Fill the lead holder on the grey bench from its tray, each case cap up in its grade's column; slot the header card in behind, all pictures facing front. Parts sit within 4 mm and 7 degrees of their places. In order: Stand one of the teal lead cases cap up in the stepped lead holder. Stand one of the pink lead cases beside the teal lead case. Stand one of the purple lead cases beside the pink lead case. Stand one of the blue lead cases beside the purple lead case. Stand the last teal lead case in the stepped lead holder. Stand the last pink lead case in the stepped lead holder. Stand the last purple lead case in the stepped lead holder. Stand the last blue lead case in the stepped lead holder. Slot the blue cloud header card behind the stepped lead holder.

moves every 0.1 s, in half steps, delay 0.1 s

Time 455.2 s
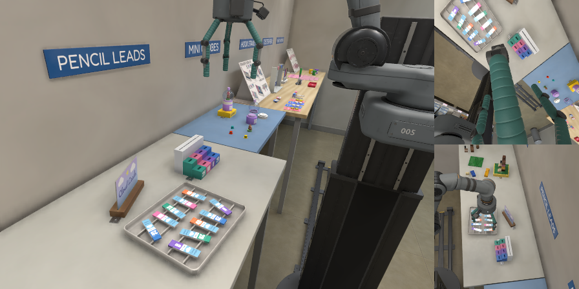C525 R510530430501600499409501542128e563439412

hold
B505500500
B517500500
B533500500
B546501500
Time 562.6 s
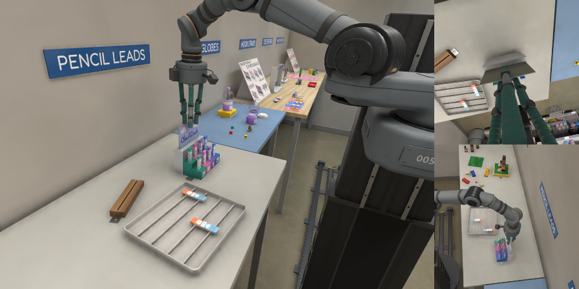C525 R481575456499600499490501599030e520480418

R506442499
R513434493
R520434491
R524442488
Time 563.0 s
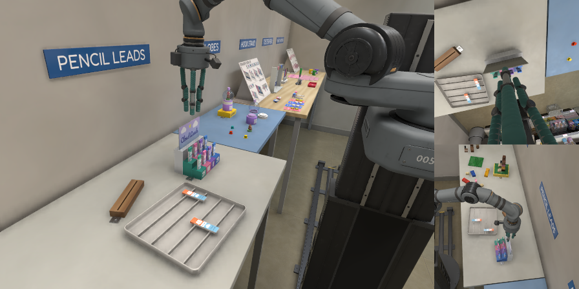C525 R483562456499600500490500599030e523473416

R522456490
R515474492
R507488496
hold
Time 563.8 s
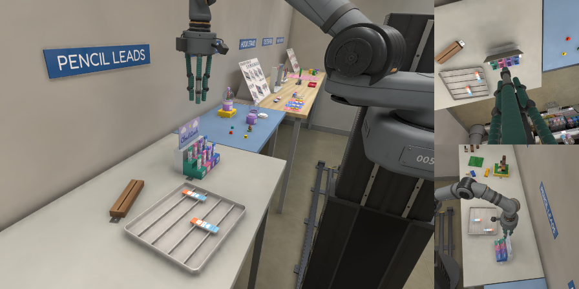C525 R487554454499600499490501599030e527466413

hold
hold
hold
hold
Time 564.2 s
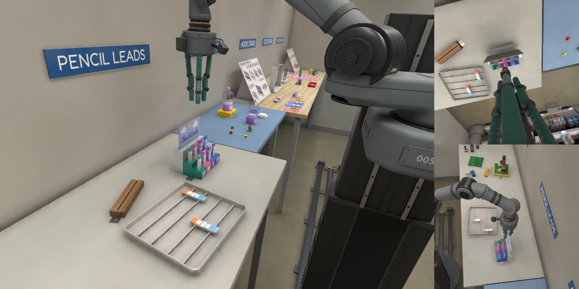C525 R487554454499600499490501599030e527466413

hold
hold
hold
hold
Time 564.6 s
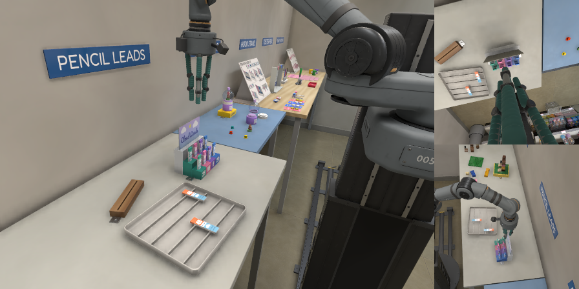C525 R487554454499600499490501599030e527466413

done
